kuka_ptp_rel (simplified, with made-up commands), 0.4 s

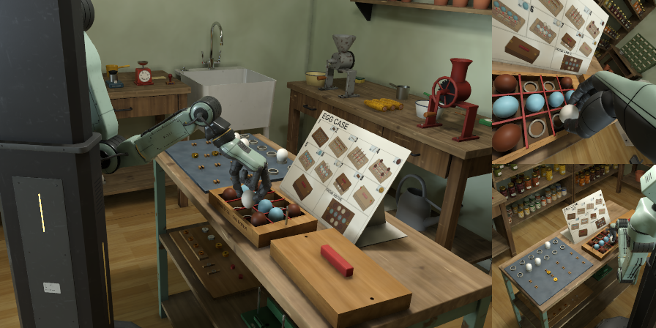R joints 102 10 116 1 -89 -1, -10 -520 105, 0 0 -100, -18 -98 0, 29, tips 19 32 148, 31 81 150, 7 80 150, -14 52 68. Torso joints 709. Base. Camera -1223 -587 674, 93 6 -37, 8 -100 4

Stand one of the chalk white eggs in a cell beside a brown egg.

PTP_REL {A1 0.08, A2 -0.43, A3 -0.36, A4 0.04, A5 0.79, A6 -0.08}
GRIP(14.4)
